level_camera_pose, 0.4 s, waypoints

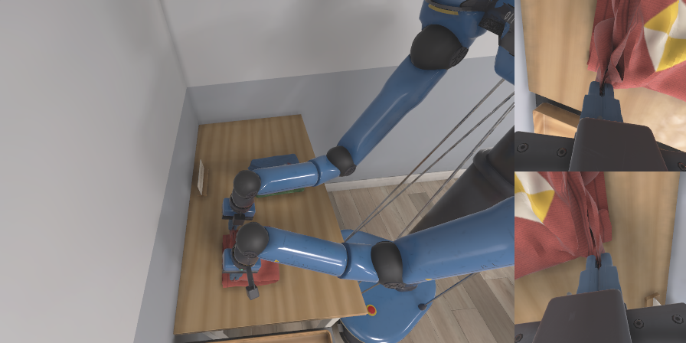R -129 721 389, -31 95 -2, -95 -31 -9, 5. L -113 721 229, -31 95 -3, 95 31 9, 4. Base. Camera 815, -5 76 65, 100 6 0
R468680347469595498405469491005 L472680307469595497595531509004 B500500500

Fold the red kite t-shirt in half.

R468680347469595497405469491003 L472680307469595497595531509001
